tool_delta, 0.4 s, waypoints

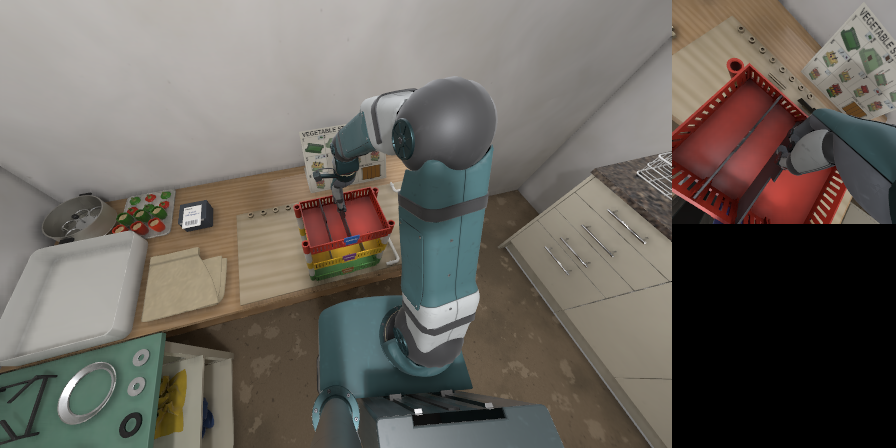R 18 620 440, 14 80 -58, -18 60 78, 0, tips 20 56 114, 20 42 64, 5 43 112. Base. Head -4 58. Camera 935, 0 84 54, 100 0 0

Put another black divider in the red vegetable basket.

R500502504500500500500t491502498i500499501m500500500 B500500500
